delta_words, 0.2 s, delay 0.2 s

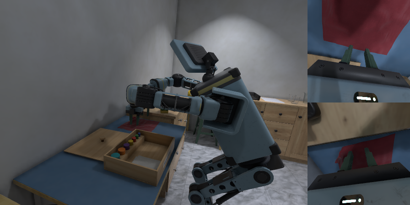R -49 409 1184, 0 100 1, 96 0 -29, 36. L -112 408 985, 0 100 1, 96 0 -29, 36. Base. Camera 462, 1 25 97, 100 -5 0

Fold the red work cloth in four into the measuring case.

R left 2 down 33 near 4 tipaway 0 L down 35 near 1 ccw 1 B500500500
